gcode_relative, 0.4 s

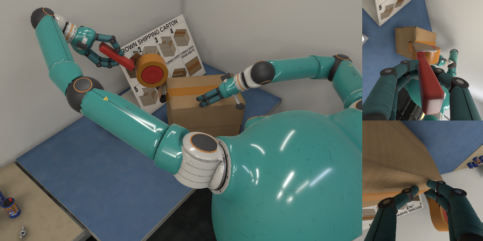R 410 82 1033, 42 65 -64, -66 70 28, 15, tips 0 -16 145, 12 16 146, -12 15 147. L 512 351 1193, -11 -79 -60, -6 -60 80, 16, tips 0 18 145, 12 -15 147, -12 -15 146. Base. Camera -433 412 1786, 70 -20 -69, -28 -96 0

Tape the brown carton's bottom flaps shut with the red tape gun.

T1 G91 G1 X0.0 Y0.0 Z0.0 A0.0 B0.0 C0.0 S23.5
T2 G91 G1 X0.0 Y1.6 Z0.2 A-0.8 B0.0 C-0.3 S1.0
